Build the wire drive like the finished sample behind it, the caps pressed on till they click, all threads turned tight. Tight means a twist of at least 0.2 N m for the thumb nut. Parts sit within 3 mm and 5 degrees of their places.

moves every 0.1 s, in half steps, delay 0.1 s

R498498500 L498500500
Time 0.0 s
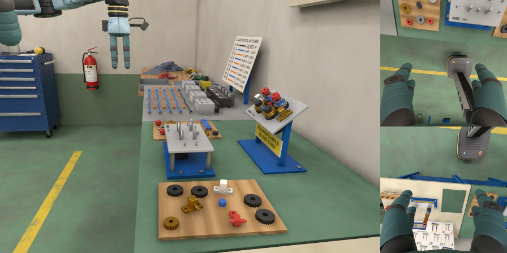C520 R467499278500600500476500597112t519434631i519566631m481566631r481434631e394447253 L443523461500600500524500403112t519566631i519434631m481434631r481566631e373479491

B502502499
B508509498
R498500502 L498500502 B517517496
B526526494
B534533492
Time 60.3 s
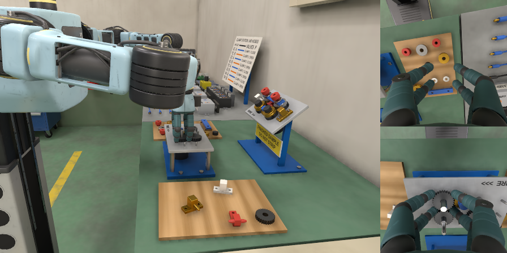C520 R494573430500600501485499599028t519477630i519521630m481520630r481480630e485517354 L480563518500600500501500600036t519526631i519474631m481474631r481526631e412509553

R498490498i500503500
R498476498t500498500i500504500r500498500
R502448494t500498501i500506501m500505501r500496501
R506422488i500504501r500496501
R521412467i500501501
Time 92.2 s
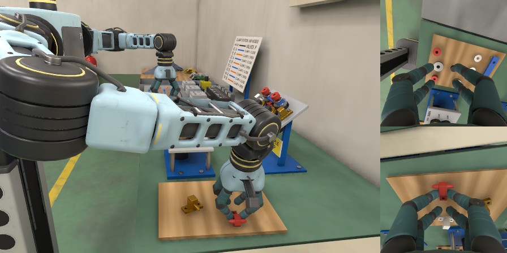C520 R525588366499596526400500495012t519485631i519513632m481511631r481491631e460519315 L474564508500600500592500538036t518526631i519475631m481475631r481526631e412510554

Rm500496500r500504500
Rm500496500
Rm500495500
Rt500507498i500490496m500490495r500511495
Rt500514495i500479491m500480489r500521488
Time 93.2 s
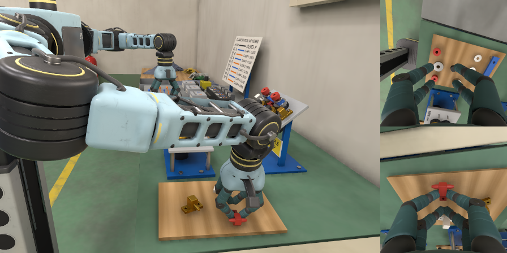C520 R525586366499596526400500496008t519487630i519511630m481506630r481496631e460519315 L474564508500600500592500538036t518526631i519475631m481475631r481526631e412510554

R486410545500524500500
R477394577500542500500
R468392603500558500500e520468511
R463398625500570502500e533472523 Le504496500
R459410636500576502500e549476538
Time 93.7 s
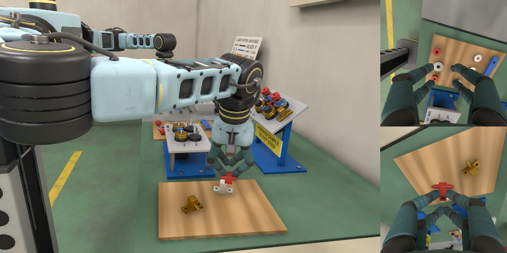C520 R521565383508597525404500529008t519487630i519511630m481506630r481496631e462513316 L474564508500600500592500538036t518526631i519475631m481475631r481526631e412511554

R456424644502578502500e564480559
R456436648502580500500
R456448652502584500500
R454464654502586500500
R454486654502588500500
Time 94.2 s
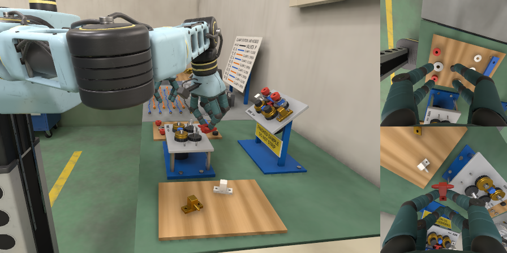C520 R512552416521597515439500579008t519487630i519511630m481506630r481496631e478509335 L474564508500600500592500538036t518526631i519475631m481475631r481526631e412510554

R456510646502584500500
R463542621502568500500e541506636
R470564589502550500500e522516605
R482568549502530500500
R491554520
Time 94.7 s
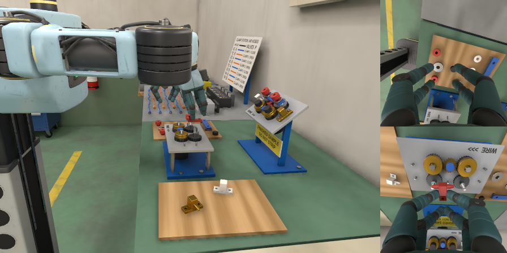C520 R505560441525597504483501598008t519487630i519511630m481506630r481496631e487510362 L474564509500600500592500538036t518526631i519475631m481475631r481526631e412510554

R498532502
R498514498502502500500
R498504498
hold
hold
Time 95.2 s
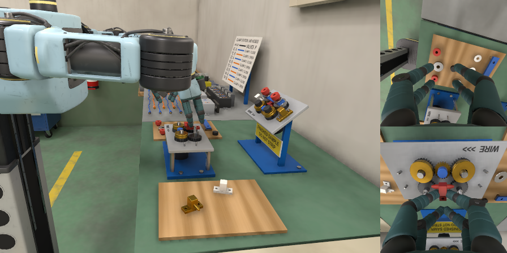C520 R504564442525597504485500599008t519487630i519511630m481506630r481496631e487512363 L474564509500600500592500538036t518526631i519475631m481475631r481526631e412510554

hold
hold
R498500494
hold
hold
R500498496
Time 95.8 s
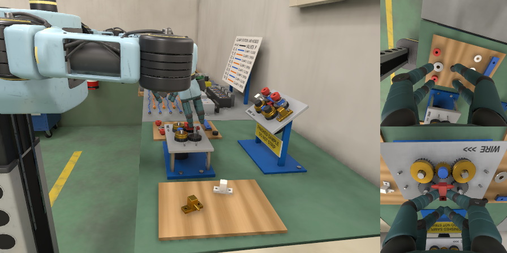C520 R504565441525597504485500599008t519487630i519511630m481506630r481496631e487512362 L474564509500600500592500538036t518526631i519475631m481475631r481526631e412510554

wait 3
R498500498
R498504500500498500500
R500508500
R500510500
R500510500
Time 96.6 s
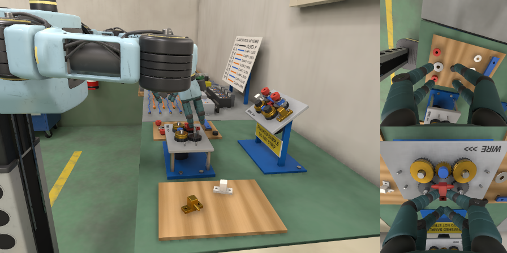C520 R505565441525597504484500599008t519487630i519511630m481506630r481496631e487512363 L474564509500600500592500538036t518526631i519475631m481475631r481526631e412510554

R498512498
R498512498
R498512498
R498512498
R498512498
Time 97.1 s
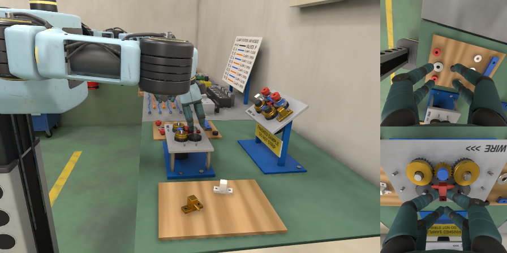C520 R505568441525597504484500599008t519487630i519511630m481506630r481496631e487514363 L474564509500600500592500538036t518526631i519475631m481475631r481526631e412510554

R498510498
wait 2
Rt500512495i500479489m500480489r500521487
Rt500504499i500493497m500493497r500508497
Rt500499500i500501500m500501500r500499500
Rt500497500i500503500m500503500r500497500
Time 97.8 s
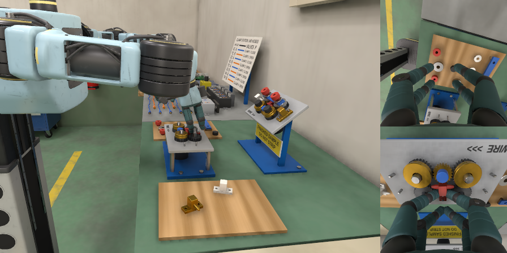C520 R505570441525597504484500599010t519486630i519512630m481507631r481495631e487514363 L474564509500600500592500538036t518526631i519475631m481475631r481526631e412510554

Rt500495500i500505500m500505500r500495500
Rt500492500i500507500m500510500r500487499
Rt500491501i500509501m500510500r500488500
R498500496t500490501i500510501
R498498496t500490502i500510502m500504500 Lt500506500i500493500m500493500r500507500
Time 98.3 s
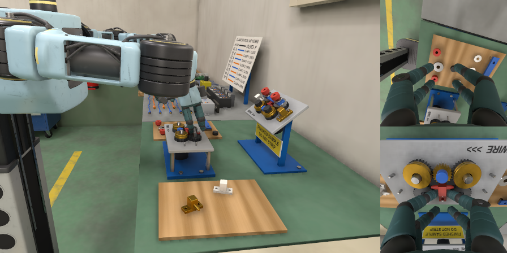C520 R505570442525597504484500599018t519481629i519515629m481517631r481482631e487514363 L474564509500600500592500538036t518526631i519475631m481475631r481526631e412510554

R500488496t500490502i500511502 L500494498t500507500i500492500m500492500
R500472496t499490502i500510502 L502488496
R500446492500502500500t499496501i500503501 L508490490500496500500
R503426484500508500500t500499501i500503501m500504500r500496500 L515496483500494500500r500502500
R512426458500530502500t500502501i500500501 L527508471500490500500
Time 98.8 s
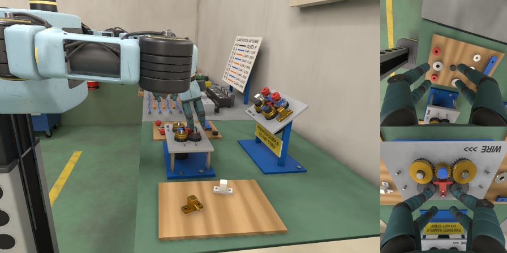C520 R505562441525597504486500599035t518473631i519525631m481520631r481480631e487511362 L475563508500600500592500540050t518533631i519467631m481467631r481532631e414510553

R523440429502556506500t500503500i500499500 L540520460500488500500
R532462397502582512500e490484444 L552534450502484500500
R539478375503598514500t500502499e485492429 L558546442502482500500
R541492366505608514500e479500419 L563554438500480498500
R540504361505612514500t500501500e471508413 L565558437500480498500
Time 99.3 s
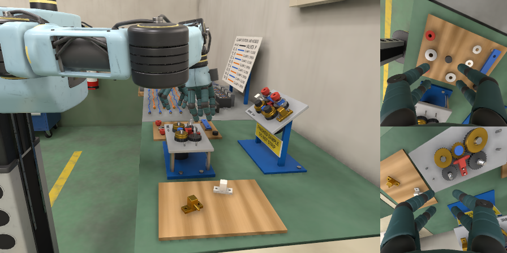C520 R512554419516598494543498590031t519476631i519524631m481523631r481477631e484508349 L487570497499600500586501550050t518533631i519467631m481467631r481533631e430513548

R540512359508612512500 L562558440500480498500
R540518359510612510500 L556556444500482498500
R542524360512610508500 L546550456500484498500
R540528361512608506500 L535544465500488496500
R535530373512600502500 L523532477500492496500
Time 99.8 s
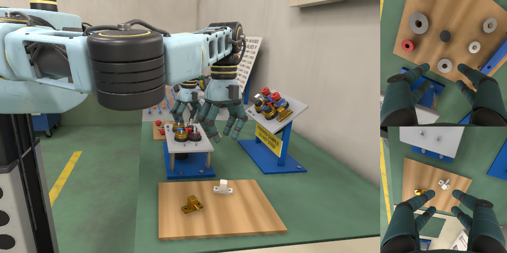C520 R521558389502600495596500527031t519477631i519524631m481523631r481477631e475512330 L499583486499600500579501561050t518533631i519467631m481467631r481533631e444519538

R528528391510586500500 L513522486
R521526421508564500500 L504512496
R512520450504540500500
R507512476502520500500
R500506492500508498500
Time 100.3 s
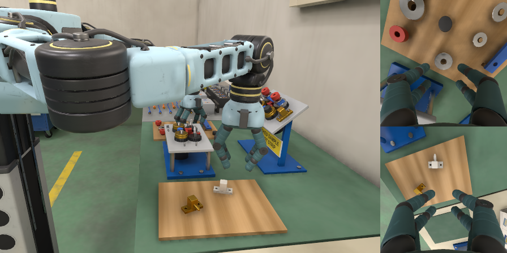C520 R526563372500600501598500481031t519477631i519524631m481523631r481477631e468514322 L501586484500600500578500563050t518533631i519467631m481467631r481533631e445521536

hold
hold
hold
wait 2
R498498504
hold
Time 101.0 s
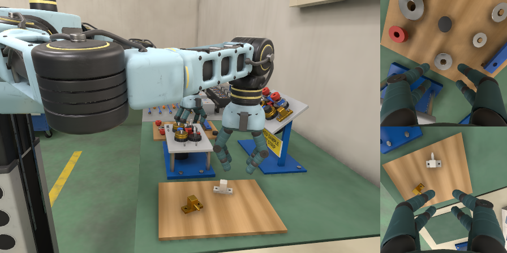C520 R526564372501600501598500480031t519477631i519524631m481523631r481477631e468514321 L501586485500600500578500563050t518533631i519467631m481467631r481533631e445521537

R496498504
hold
hold
hold
L496512500
L496524502
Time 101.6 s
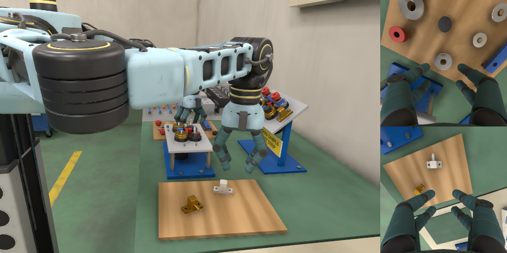C520 R526564372501600501598500480031t519477631i519524631m481523631r481477631e468514321 L501586485500600500578500563050t518533631i519467631m481467631r481533631e445521536

L496534502500500502500
L496534502t500494500i500506500m500506500r500494500
L496524500t500488500i500512500m500512500r500488500
Lt500488500m500512500r500488500
R498498500 Lt500489500i500512500m500512500r500488500
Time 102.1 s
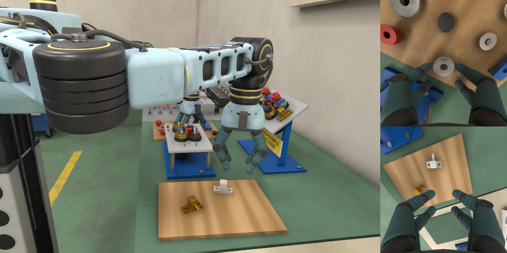C520 R526564372501600501598500480031t519477631i519524631m481523631r481477631e468514321 L501592485499600500578500563037t518526631i519473631m481474631r481527631e445523536

Lt500498499i500504499m500502499r500498499
Lt500493497i500510496m500506497r500494497
L498502500t500490496i500516495m500509496r500491496
L498486500
L498466500498496500500t500487497i500518495m500509497r500491497e500482504
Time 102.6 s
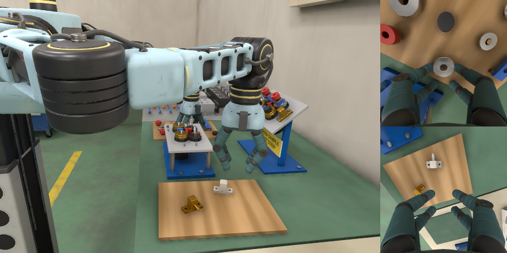C520 R526564372501600501598500480031t519477631i519524631m481523631r481477631e468514322 L501592485499600501578500563034t518525631i519475631m481485628r481515628e445523536

L498430492500486498500m500505499r500495499e504472502
L501402480500470500500t500488497e512462496
L504386458500440500500e527460483
L506386438500410500500
L507400422500388500500
